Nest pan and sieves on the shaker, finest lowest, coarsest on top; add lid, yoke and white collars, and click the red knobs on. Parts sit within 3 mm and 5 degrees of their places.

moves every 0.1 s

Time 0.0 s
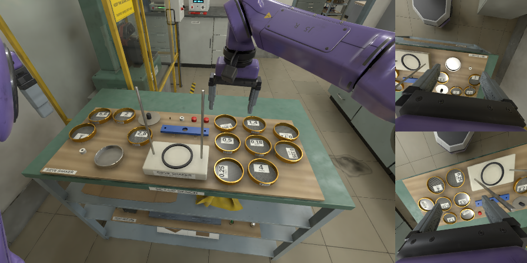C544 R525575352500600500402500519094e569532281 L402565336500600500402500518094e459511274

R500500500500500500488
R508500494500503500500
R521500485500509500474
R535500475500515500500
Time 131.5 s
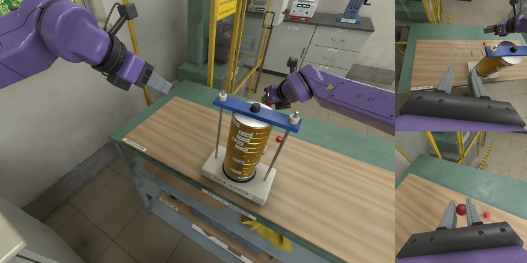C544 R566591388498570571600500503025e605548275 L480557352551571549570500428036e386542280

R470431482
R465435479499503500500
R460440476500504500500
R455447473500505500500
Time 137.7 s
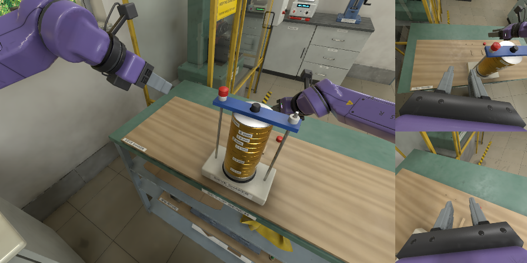C544 R578602382497571570600500504039e614552268 L480557352551571549570500428036e386542280

R532566513
R530565513501498500500
R528562512501498500500
R521551509
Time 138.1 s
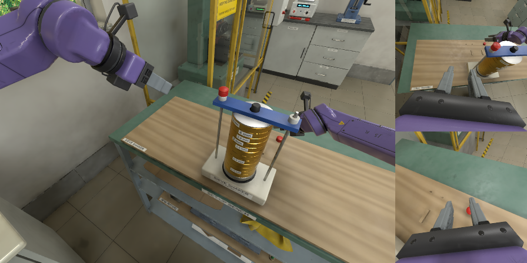C544 R587623386496571570600500506039e616562270 L480557352551571549570500428036e386542280

R514539505
R507523502500499500500
hold
R501504500
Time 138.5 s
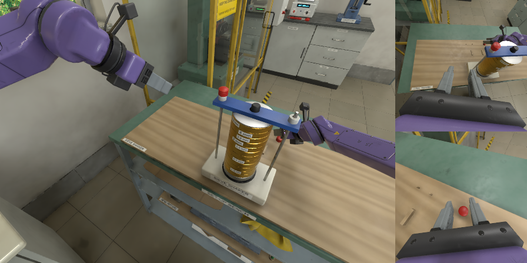C544 R591633387495571570600500508039e615567272 L480557352551571549570500428036e386542280

hold
hold
R500508500
R500515500
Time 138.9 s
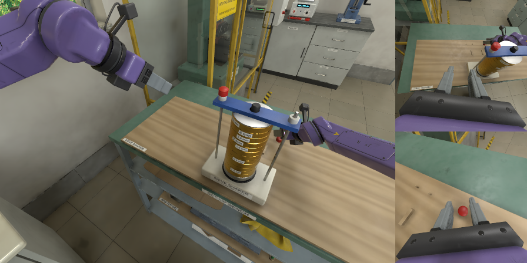C544 R591634388495571570600500508039e615568272 L480557352551571549570500428036e386542280

R500519500
R500516500
R500511500
hold
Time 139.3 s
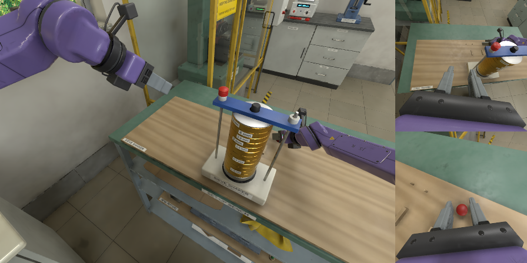C544 R591639388495571570600500508039e615570273 L480557352551571549570500428036e386542280

hold
R500500500500500500461
R500500500
hold
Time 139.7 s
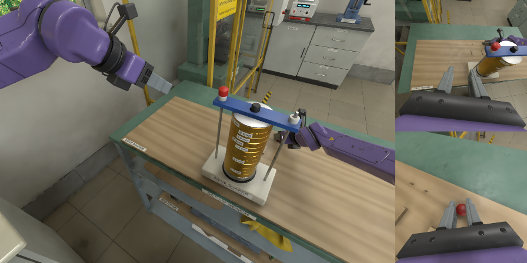C544 R591639388495571570600500508025e615570273 L480557352551571549570500428036e386542280

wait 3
R500486499
R499472498
R496455494500501500500
R492445488500502500500
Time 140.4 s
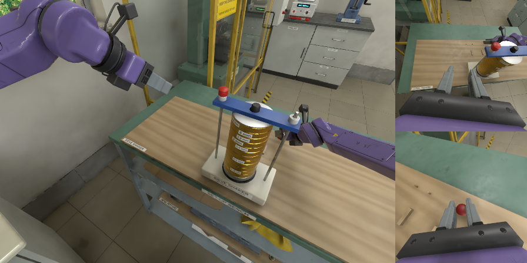C544 R591633387495571570600500508025e616567272 L480557352551571549570500428036e386542280

R489438482
R486436478500502500500
R485435476500502500500
R484435476500503500500
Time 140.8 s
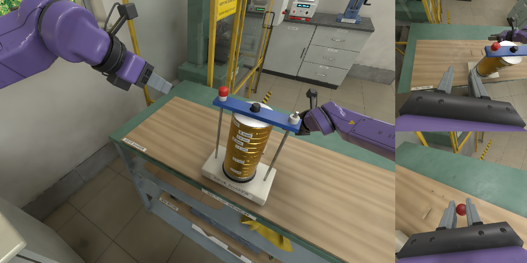C544 R587613381496570571600500505025e619558265 L480557352551571549570500428036e386542280

R485434476499503500500
R484434476499503500500
R484435475499503500500
R483436474499503500500
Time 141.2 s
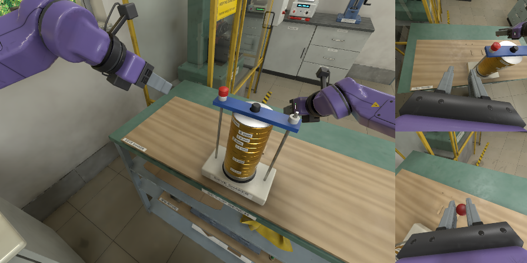C544 R582593374499571571600500502025e619549259 L480557352551571549570500428036e386542280

R482437472500503500500
R480439469500503500500
R478442465500504500500
R475446461499504500500
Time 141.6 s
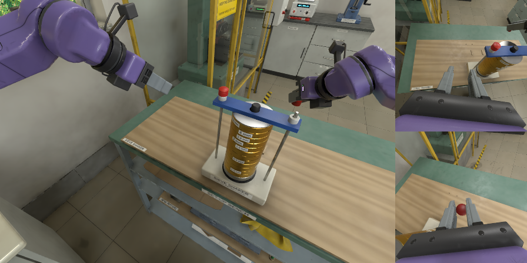C544 R576573365501570571600500498025e618541253 L480557352551571549570500428036e386542280

R472452456499505500500
R469458452499505500500
R468468450499506499500
R468477450500506499500
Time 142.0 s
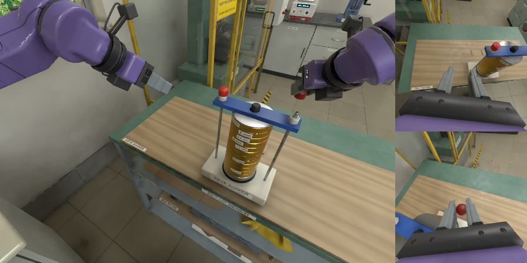C544 R567559351505571571600500493025e616534247 L480557352551571549570500428036e386542280

R473486458500505500500
R480493468500504500500
R488497481
R494499490
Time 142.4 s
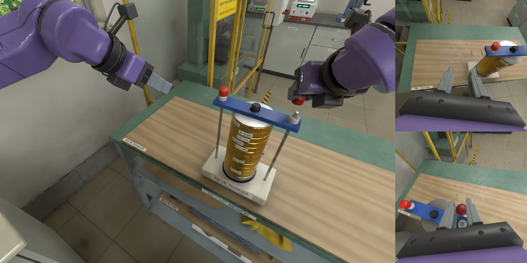C544 R560556339509570571599500488025e615530243 L480557352551571549570500428036e386542280

hold
hold
R499500499
hold
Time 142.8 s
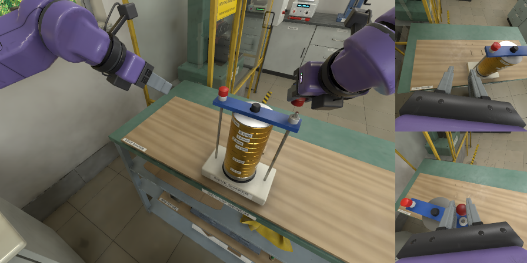C544 R559556338509571570599500488025e615530243 L480557352551571549570500428036e386542280

hold
hold
hold
R498501492
R496501484
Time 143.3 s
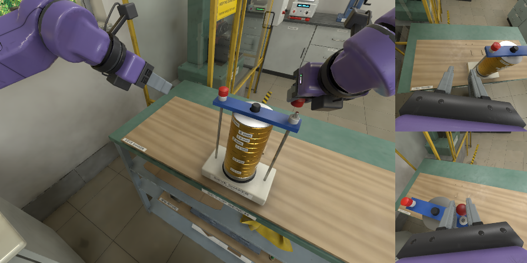C544 R558556337509570570599500488025e615530243 L480557352551571549570500428036e386542280

R495501481
R496502484
R498504490
R499507496499500500500
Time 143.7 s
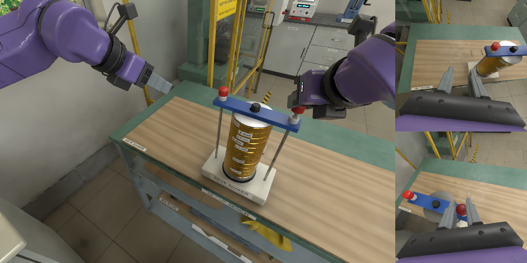C544 R557557333509570571599500488025e616530240 L480557352551571549570500428036e386542280

R500510499
R500513500
R500515499
R499516500
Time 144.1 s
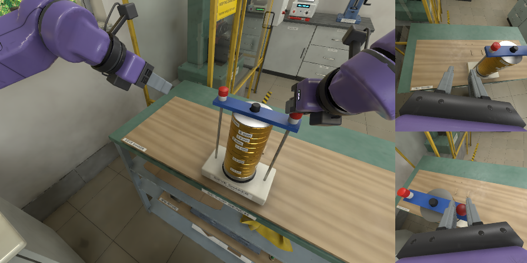C544 R557560332509570570599499488025e616531241 L480557352551571549570500428036e386542280

R499511500
hold
hold
hold
R499505500
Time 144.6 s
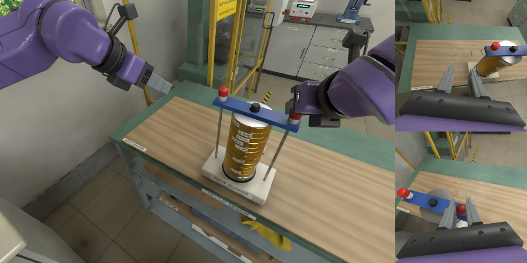C543 R557561333509569572599499488025e617531241 L480557352551571549570500428036e386543281

R499501500
R499499500
R499498500
R499497500
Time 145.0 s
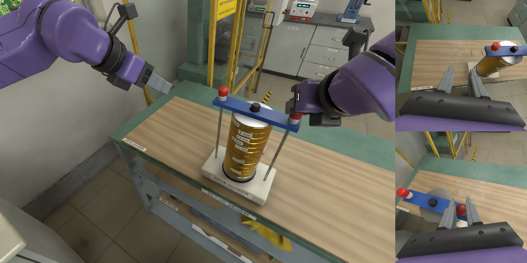C544 R557560332509571570599499488025e616531241 L480557352551571549570500428036e386542280

hold
hold
hold
R499498500501500500514
R499497500
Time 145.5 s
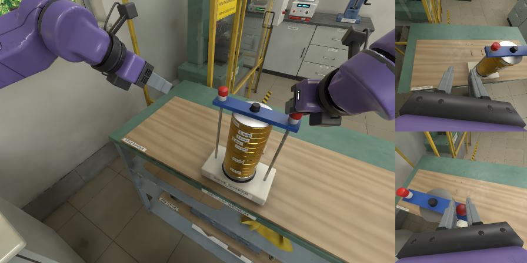C544 R557560332509571570599499488032e616531241 L480557352551571549570500428036e386542280

R499489499
R501479496
R507470485e504501489
R514468472e513511485
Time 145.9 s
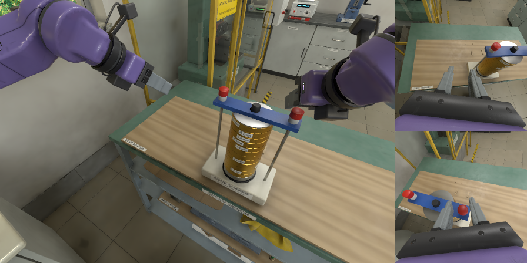C544 R558555331509570570599499488039e616530239 L480557352551571549570500428036e386542280

R521471459e522522481
R525476451e526530480
R527481449e524531479
R525484451499500500500e520529479
